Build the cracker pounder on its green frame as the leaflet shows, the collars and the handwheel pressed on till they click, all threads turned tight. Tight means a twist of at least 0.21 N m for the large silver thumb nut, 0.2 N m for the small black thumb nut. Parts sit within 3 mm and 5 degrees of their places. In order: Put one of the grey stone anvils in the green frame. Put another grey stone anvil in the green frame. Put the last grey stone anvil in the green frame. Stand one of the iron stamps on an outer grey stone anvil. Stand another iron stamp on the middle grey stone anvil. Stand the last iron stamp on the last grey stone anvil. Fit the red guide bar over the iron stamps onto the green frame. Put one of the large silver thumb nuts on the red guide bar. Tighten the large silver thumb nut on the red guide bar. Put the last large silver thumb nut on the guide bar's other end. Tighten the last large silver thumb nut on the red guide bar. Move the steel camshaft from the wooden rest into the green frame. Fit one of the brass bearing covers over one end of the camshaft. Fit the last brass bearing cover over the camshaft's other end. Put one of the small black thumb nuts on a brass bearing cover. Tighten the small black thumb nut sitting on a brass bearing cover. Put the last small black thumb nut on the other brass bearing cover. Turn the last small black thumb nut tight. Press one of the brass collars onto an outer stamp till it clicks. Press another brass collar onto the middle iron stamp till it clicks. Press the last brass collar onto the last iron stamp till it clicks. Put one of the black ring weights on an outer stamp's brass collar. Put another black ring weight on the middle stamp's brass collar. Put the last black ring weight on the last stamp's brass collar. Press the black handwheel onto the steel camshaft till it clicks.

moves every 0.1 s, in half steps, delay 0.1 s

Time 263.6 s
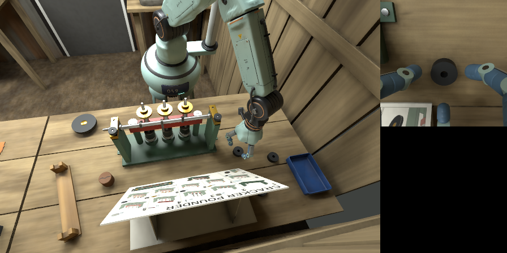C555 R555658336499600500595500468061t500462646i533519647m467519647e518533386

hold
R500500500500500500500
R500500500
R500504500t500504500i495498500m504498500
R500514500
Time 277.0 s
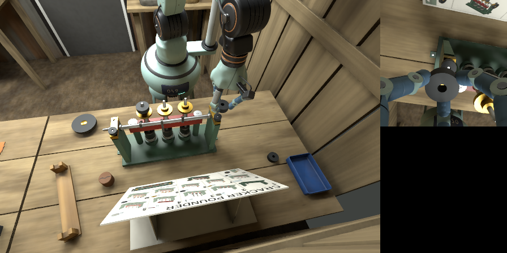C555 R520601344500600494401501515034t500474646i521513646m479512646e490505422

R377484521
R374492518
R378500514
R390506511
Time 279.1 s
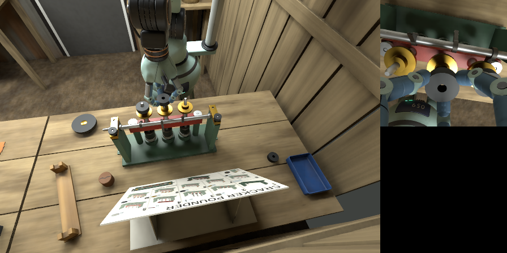C555 R481605350501600497401501515034t500474646i521512646m479512646e485503429

R500508500
R500508500
R500508500
R500510500
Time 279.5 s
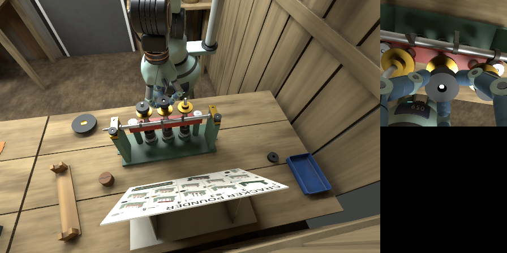C555 R481607350501600496401501515034t500474646i521512646m479512646e485503428

R500510500
R500508500
R500508500
R500508500i477485487m523483487
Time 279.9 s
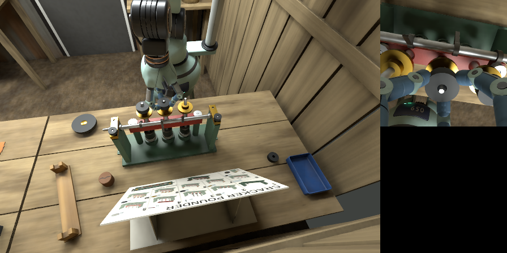C555 R481610350501600496401501515034t500474646i521512646m479512646e485503427

R500508500
R500508500
hold
hold
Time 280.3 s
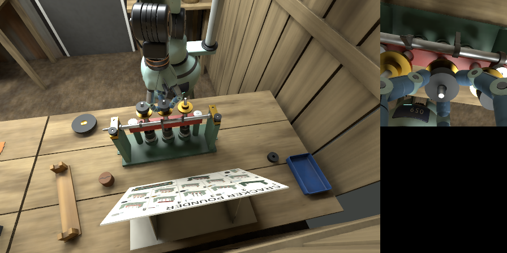C555 R481611350501600496401501515034t500474646i521512646m479512646e485503426

Rt500511496i488492495m512491494
Rt500501500i499500500m501500500
R500500500t500498500i502501500m498501500
R501496502t500496500i503502500m497502500
R507480501t500490500i510505500m490506500
R521462499t500489500i511506500m489506500
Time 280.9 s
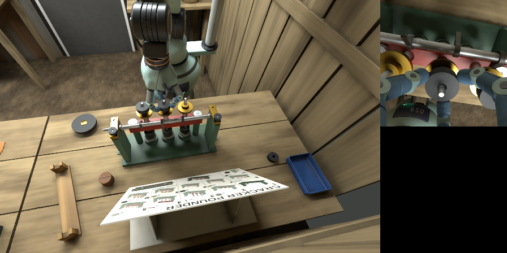C555 R481609350501600496401501515045t500468646i526515646m474515646e485503428

R554448496500498500500t500494500i508504500m492504500
R587446492500496500500m497502500
R613468486500492500500
R626498482502488499500
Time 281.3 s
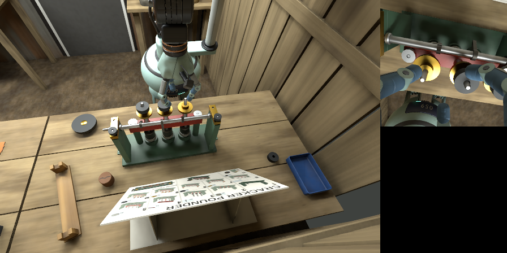C555 R499600348500600496401501512061t500462646i533519646m467519646e486502430

R629520478502484499500
R631532477502480499500
R627540479502478499500
R625546478502478499500
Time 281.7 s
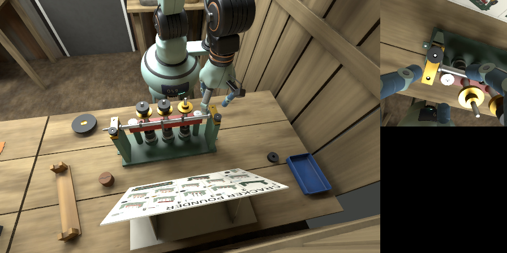C555 R523604344499600497400499500061t500462646i533519646m467519646e490505421

R621554475501478497500
R619560474501478497500
R616566473501478497500
R613570472501478497500
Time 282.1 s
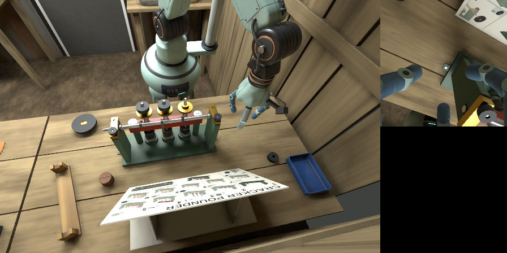C555 R552618338500600499402499482061t500462646i533519646m467519646e507516402

R607576473499480498500
R602584473500480500500
R599594475500482500500
R593602476501486497500
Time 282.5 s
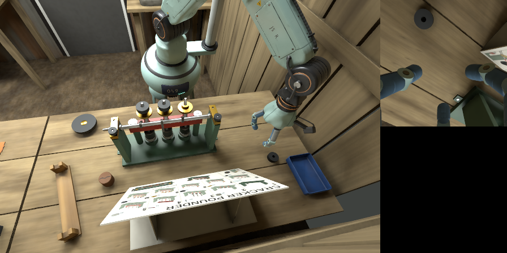C555 R572633334499600500405499469061t500462646i533519646m467519646e520527393

R577604481499492498500
R562604486499496498500
R544586490
R523562493
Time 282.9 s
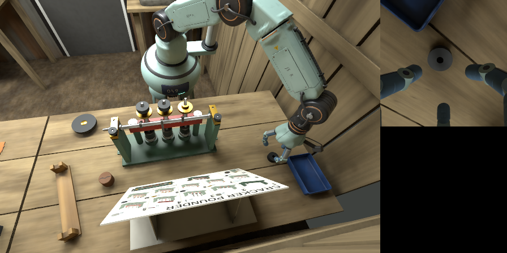C555 R588654330499600501407499464061t500462646i533519646m467519646e534547385

R509532496
R502510499
hold
hold
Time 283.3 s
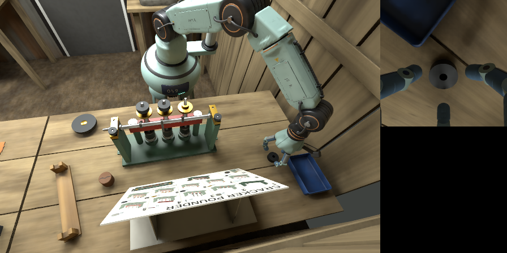C555 R590660330500600500407500464061t500462646i533519646m467519646e537554383

R501514497499500498500t500504500i496498500m504498500
R501528497
R499530498t500504500m504498500
R500524500t500504500i496498500m504498500
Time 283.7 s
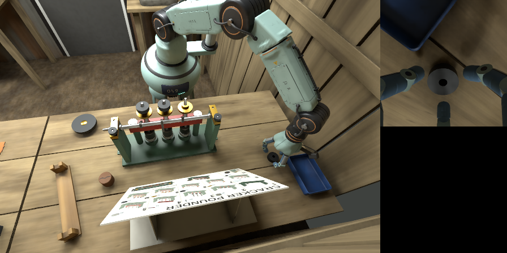C555 R590664329500600500407500464053t500466646i530517646m470517646e538556382

R500514500t500504500m504498500
Rt500504500i496498500m504498500
Rt500504500i497498500m504498500
Rt500504500i497498500m503498500
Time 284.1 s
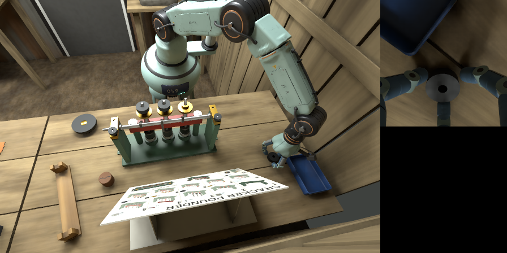C555 R590666329500600500407500464043t500471646i526515646m475515646e538557382

Rt500504500i497498500m503498500
Rt500499500i497498500m503498500
Ri497498500m501499500
R498496501i496498500m499500500
R495480503t500508498i491495497m509494497
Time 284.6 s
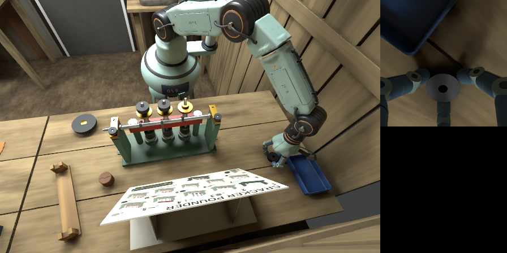C555 R590666329500600500407500464039t500472646i523513646m477514647e538557382

R487458506t500517494i482490491m520489491
R475426512t500519492i479489488m524487487
R461400516t500514494i485491491m517490490
R446390521t500509498i491495496m509494496
